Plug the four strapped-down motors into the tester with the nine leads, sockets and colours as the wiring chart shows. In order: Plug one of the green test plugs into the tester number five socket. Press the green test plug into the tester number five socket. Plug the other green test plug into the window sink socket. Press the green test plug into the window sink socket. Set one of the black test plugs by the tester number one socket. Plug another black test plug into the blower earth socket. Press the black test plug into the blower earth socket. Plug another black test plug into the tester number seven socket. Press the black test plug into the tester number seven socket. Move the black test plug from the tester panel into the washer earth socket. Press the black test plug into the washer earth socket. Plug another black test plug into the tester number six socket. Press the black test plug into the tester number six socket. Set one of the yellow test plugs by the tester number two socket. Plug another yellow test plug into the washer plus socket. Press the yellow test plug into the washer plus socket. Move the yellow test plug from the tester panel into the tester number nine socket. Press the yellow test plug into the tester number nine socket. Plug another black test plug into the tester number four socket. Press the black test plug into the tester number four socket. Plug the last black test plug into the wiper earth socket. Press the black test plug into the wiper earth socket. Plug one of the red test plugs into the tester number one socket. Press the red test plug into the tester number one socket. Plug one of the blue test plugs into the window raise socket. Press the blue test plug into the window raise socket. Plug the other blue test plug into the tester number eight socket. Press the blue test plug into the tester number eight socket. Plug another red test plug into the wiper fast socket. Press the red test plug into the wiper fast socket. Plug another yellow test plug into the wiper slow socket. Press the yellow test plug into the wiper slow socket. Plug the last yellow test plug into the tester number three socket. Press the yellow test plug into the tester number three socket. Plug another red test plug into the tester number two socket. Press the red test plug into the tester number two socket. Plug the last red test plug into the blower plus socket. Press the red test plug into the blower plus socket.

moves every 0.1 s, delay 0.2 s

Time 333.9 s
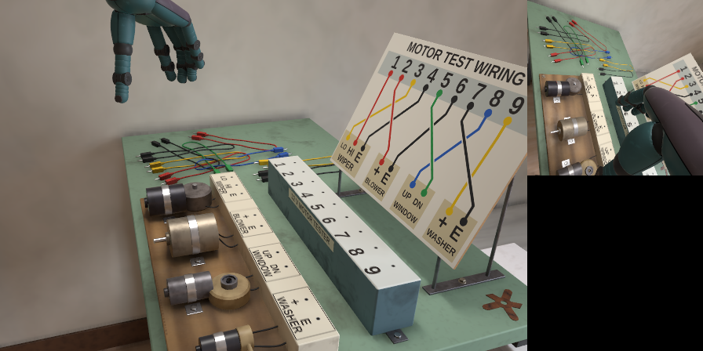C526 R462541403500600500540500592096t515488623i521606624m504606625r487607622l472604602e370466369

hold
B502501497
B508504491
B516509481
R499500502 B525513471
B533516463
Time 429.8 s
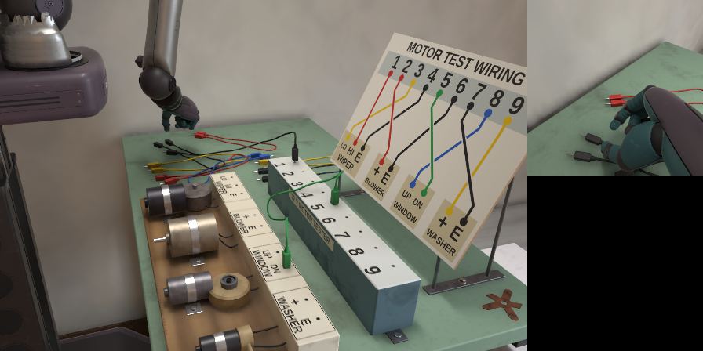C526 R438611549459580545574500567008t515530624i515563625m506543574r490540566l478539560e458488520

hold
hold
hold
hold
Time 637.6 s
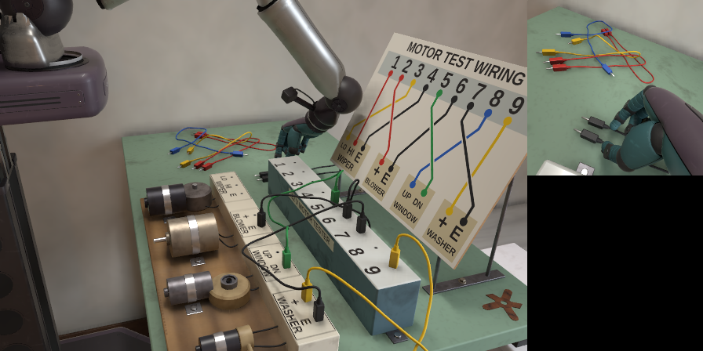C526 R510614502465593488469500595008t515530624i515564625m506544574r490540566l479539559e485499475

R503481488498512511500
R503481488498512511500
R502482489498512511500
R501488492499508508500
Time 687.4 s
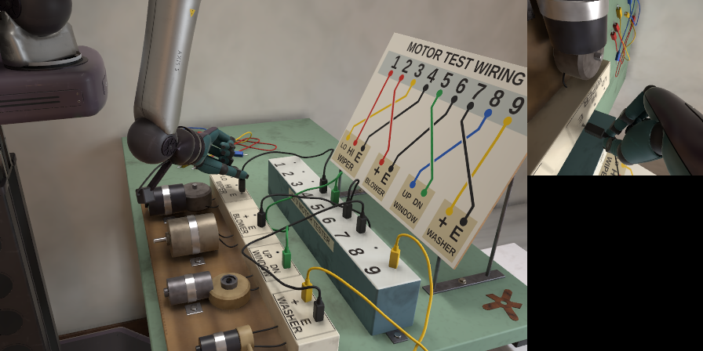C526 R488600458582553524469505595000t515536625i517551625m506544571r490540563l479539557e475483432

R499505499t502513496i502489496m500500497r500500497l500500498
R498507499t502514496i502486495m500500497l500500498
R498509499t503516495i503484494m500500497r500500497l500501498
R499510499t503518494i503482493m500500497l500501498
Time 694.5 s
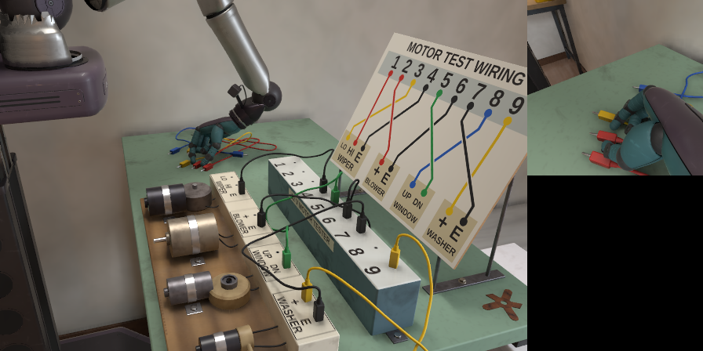C526 R459621521467578446414500551007t517531624i516563625m506544574r490540566l478539559e460507525

Rt499514496i501488497m500500497r500501498l500501498
Rt500523492i503480493r500500497l501500497
Rt500523490i503477490m500500497l501501497
R501504496t500516494i502483493m500500497r500500497l501501498
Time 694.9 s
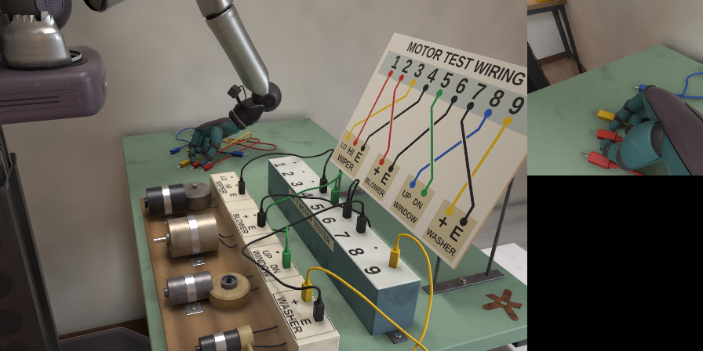C526 R458621522467578446414499551000t517537623i517560624m506544573r490541565l478539558e460507525

Rt498510497i498486495m500500497r500500497l501501498
Rt499514495i494482493m500500497l500500498
Rt501525487i502469484m500500497r500500497l500500498
Rt504533481i506463478m500500497l500500498
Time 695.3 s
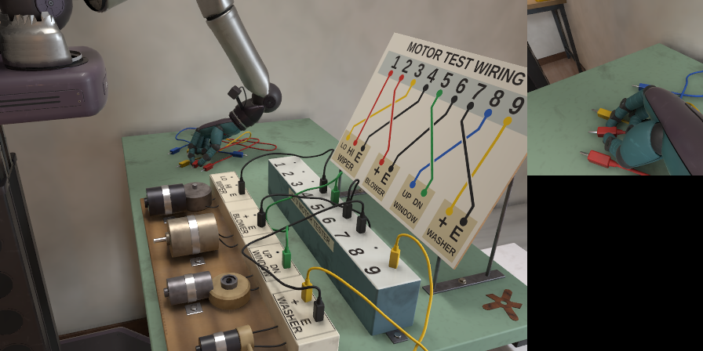C526 R458622521467578446414499551000t517539622i518561625m506544569r490540561l479540555e460507525

Rt504534480m500500497r500501497l500501498
Rt504535480i506462477m500500497l500501498
Rm500501498
Rm500501498r499501499l500501499
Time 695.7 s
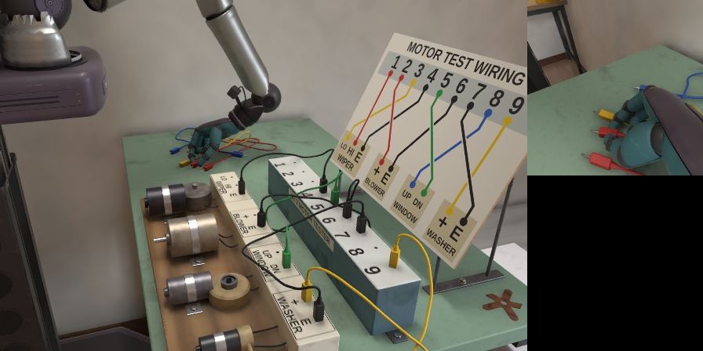C526 R458622521467578446414499551000t517540622i517560624m506544565r490541558l479541553e461507525

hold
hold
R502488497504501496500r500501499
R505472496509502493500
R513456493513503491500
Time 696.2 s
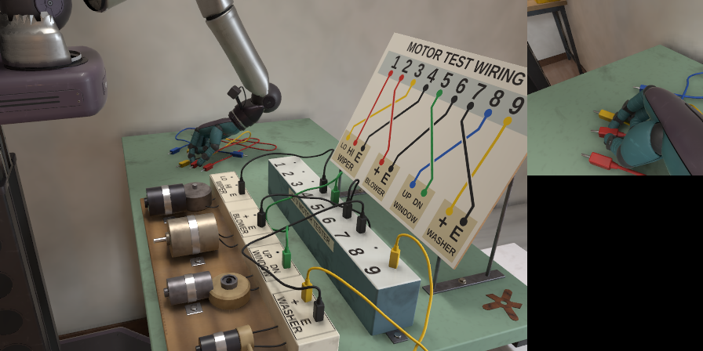C526 R458622521467578446414499551000t517541622i517560624m506545563r490542557l478542551e460506525

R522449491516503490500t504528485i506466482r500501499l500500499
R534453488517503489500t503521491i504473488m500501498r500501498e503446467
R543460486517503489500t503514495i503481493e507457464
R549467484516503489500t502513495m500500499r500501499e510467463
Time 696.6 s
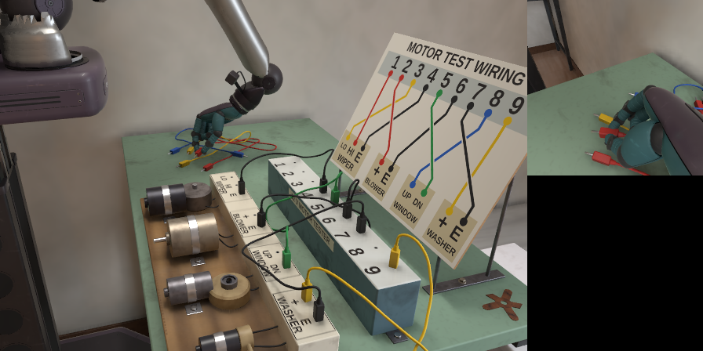C526 R464608520474588460416500554000t515540622i516560625m506545563r490543556l478542551e460487518

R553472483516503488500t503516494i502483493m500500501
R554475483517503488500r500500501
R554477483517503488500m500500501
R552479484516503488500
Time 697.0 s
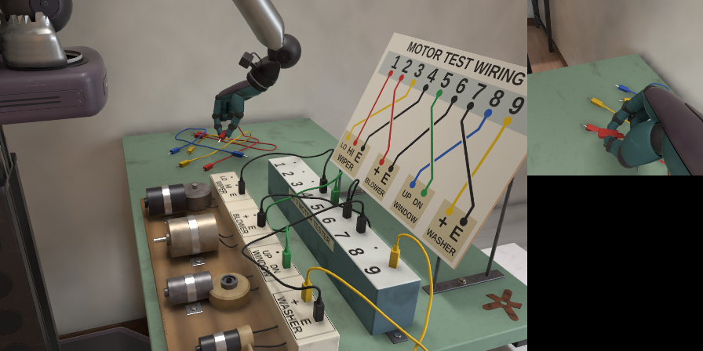C526 R481598516486597479418500557000t515538623i518559625m506545562r490544555l478542550e463477505

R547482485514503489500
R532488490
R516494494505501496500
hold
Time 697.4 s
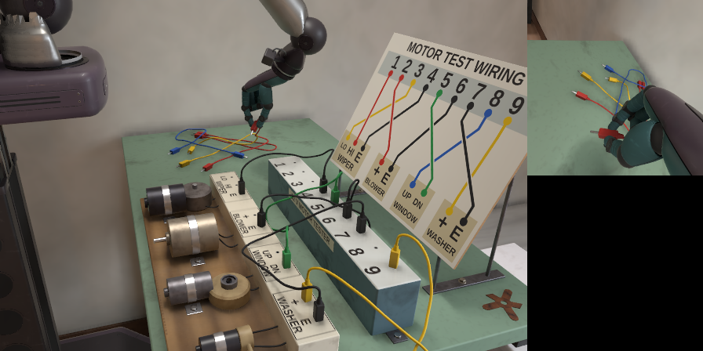C526 R499591512498600497420500560000t515538623i517559625m506545562r490543555l478542550e467474495

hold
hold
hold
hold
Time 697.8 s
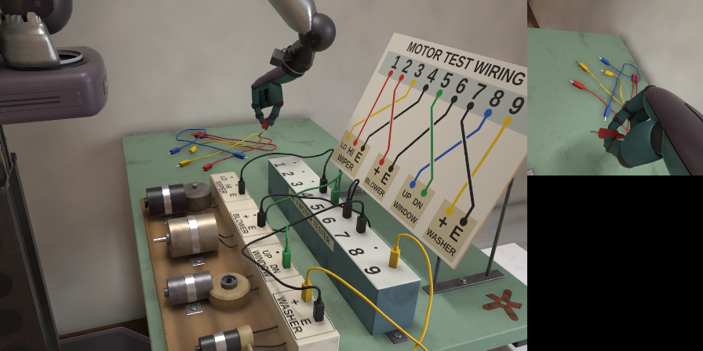C526 R502590511500600500420500560000t515538623i517559625m506545562r490543556l478542550e467473495

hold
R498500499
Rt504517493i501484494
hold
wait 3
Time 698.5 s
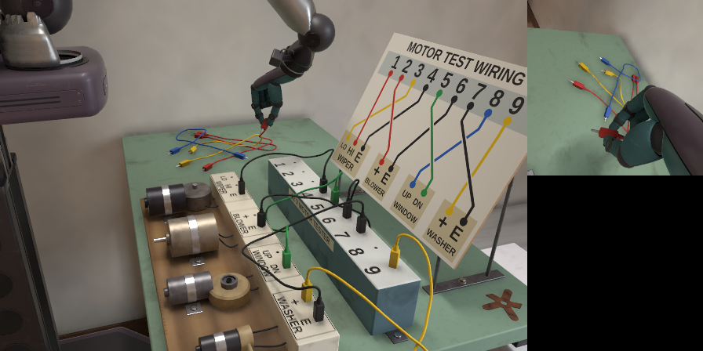C526 R501590511500600500420500560000t516538623i516560625m506545562r490543556l478542550e467473495

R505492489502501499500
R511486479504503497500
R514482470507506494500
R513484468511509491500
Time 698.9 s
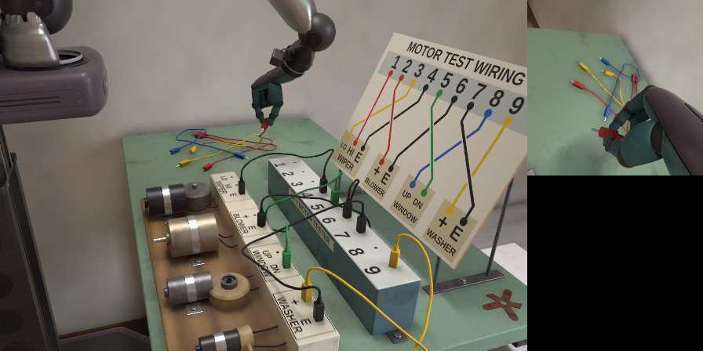C526 R503588509501600502421500561000t517538623i516560625m506545562r490543556l478542550e467472493

R512485468513511488500
R511487468513512487500
R510489468513513486500
R509491468513513486500
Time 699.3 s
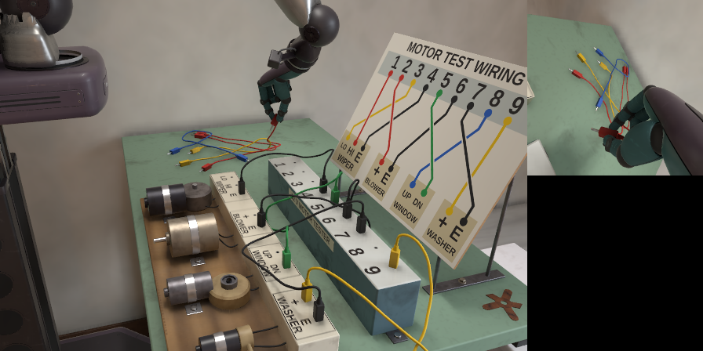C526 R508583499514598514429500570000t517538623i516560625m506545562r490543556l478542550e466466482

R509493467512512485500t501516493e496488461
R508495466512512485500
R507498465511512484500
R506501466511512484500
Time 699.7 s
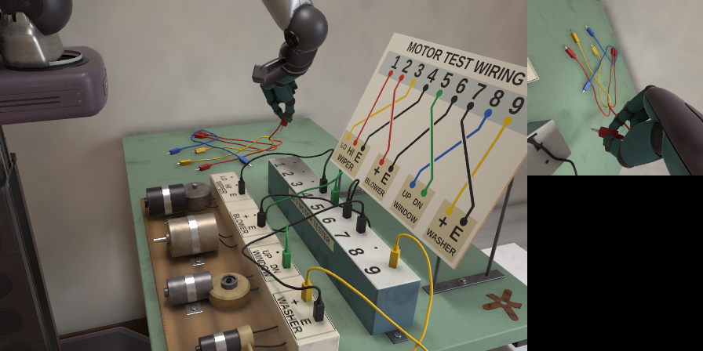C526 R512581488533591525440500580000t516539623i516560625m506545562r490543556l478542550e465461469

R505505467510512484500
R505510469510512484500
R503517474509512483500
R501524482508512483500
